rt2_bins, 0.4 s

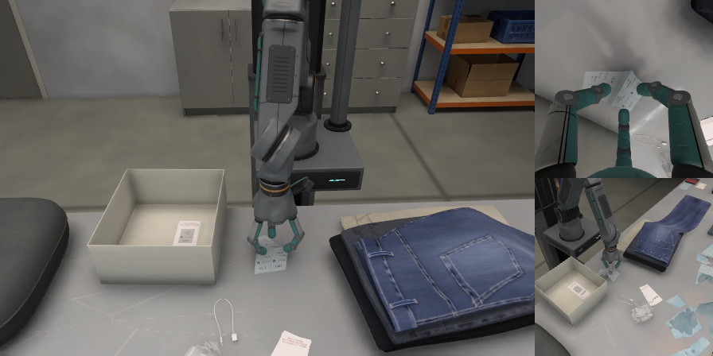R 452 -74 44, -1 0 -100, 100 9 -1, 44, tips 0 -29 147, 26 15 146, -26 15 146. Camera 1075 -115 664, -81 4 -58, 5 100 0

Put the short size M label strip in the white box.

0 128 127 128 128 127 126 176 128 128 128 128 128 128 128 128 128
